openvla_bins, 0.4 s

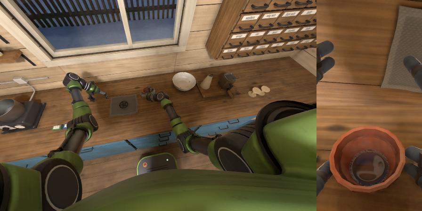R -98 -121 956, -29 -37 88, 93 -31 18, 89, tips 0 -53 145, 12 53 147, -12 53 147. L -477 -56 866, 0 50 86, 98 -16 9, 90, tips 0 54 146, 12 -53 147, -12 -53 147. Camera 812, 0 -50 -86

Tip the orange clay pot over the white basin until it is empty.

127 127 130 128 128 128 160 128 133 128 128 125 128 128 125 128 128 127 128 128 128 128 182 128 128 128 128 128 128 128 128 128
